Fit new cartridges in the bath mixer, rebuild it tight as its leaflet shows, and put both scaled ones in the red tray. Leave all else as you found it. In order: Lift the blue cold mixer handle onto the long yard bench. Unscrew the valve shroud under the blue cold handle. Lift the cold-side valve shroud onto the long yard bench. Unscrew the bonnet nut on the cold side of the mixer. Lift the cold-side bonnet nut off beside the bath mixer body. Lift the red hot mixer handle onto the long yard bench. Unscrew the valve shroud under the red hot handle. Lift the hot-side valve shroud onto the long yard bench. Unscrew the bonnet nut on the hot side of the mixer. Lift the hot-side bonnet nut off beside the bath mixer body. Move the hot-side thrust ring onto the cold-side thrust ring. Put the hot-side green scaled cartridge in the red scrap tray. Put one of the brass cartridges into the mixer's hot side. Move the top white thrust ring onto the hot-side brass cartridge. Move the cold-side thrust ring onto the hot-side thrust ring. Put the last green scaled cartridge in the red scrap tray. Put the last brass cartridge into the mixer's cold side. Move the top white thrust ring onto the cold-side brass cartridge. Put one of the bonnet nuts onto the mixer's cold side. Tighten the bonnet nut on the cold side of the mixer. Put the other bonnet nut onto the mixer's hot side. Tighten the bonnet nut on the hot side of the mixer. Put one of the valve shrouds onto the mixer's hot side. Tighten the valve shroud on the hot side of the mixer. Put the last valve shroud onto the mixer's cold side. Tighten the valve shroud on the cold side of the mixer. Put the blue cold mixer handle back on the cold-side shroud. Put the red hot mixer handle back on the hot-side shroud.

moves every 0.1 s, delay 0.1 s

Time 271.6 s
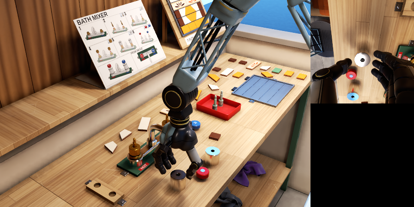C529 R522686472500600500420500560059t500458676i530540678m500540678r470540678e571517439

R500508500
R500517500t500501500i500498500m500498500r500499500
R500522500t500505500i500495500m500495500r500495500
R500521500t500508500i500492500m500491500r500492500
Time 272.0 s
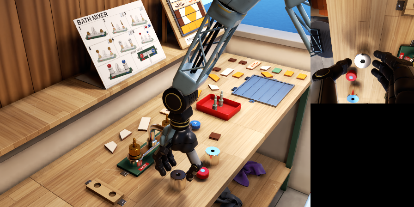C529 R522689472500600500420500560059t500458676i530540678m500540678r470540678e569518440

R500512500t500511500i500490500m500489500r500490500
R500505500t500501500i500500499m500499500r500501500
R500500500t500507498i500499499m500497498r500499499
Rt500516495i500496498m500492497r500496498
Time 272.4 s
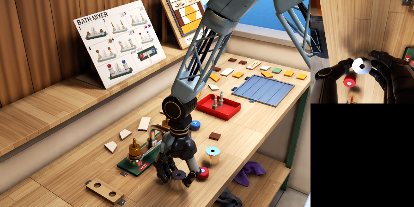C529 R522694472500600500420501561048t500463676i530532678m500534679r470532678e566522443

R500498500t500520494i500492498m500489497r500491498
R500490500t500517495m500487497r500493499
R500481500t500517495i500492499m500480496r500493499
R500476500t500515496m500477495r500495499
